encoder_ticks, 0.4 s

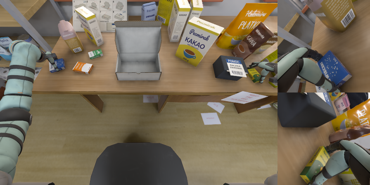R joints 37 61 10 48 82 -67 -30, 564 -666 776, 5 -27 -96, 99 17 0, 81, tips 12 -13 102, 18 90 104, 3 87 105. L joints 44 46 4 68 51 -83 43, 639 504 774, 0 0 -100, -91 -42 0, 77, tips 13 8 104, 17 -81 105, 4 -82 105. Torso joints 158. Base. Head 0 48. Camera 191 0 1250, 47 0 -88, 0 -100 0
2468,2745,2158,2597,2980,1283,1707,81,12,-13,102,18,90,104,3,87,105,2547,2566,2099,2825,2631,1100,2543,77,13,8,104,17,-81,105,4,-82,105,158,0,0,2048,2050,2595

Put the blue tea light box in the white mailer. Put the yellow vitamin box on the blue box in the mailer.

2467,2749,2160,2603,2984,1277,1712,74,13,-2,106,18,84,106,3,83,106,2547,2569,2102,2835,2635,1091,2548,62,13,-5,107,17,-74,107,4,-76,105,158,0,0,2048,2050,2595
